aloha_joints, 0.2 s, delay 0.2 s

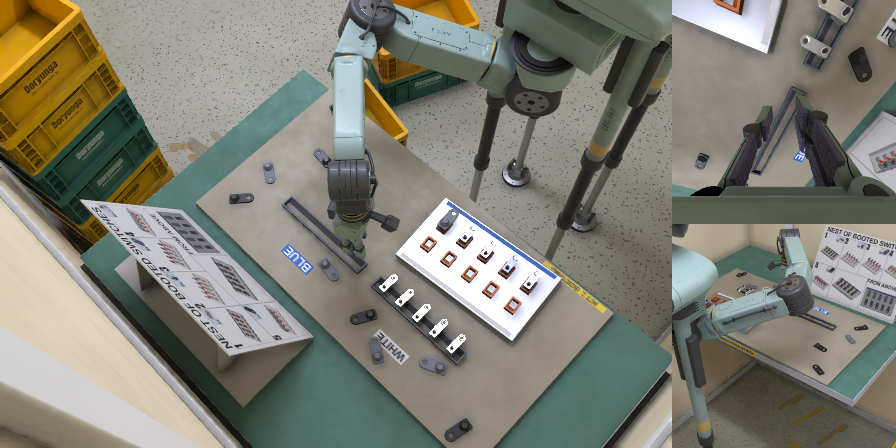R joints 64 110 -83 104 -69 92 -69, 693 -67 89, -1 0 -100, 93 37 0, 29. Torso joints 618. Base. Camera 1084 375 1376, -27 -35 -90, -68 73 -8
[1.110, 1.913, -1.444, 1.824, -1.201, 1.604, -1.209, 0.24, 0.618, 0.000, 0.000, 0.000]

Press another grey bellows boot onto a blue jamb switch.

[1.053, 1.929, -1.512, 1.666, -1.209, 1.597, -1.021, 0.24, 0.618, 0.000, 0.000, 0.000]
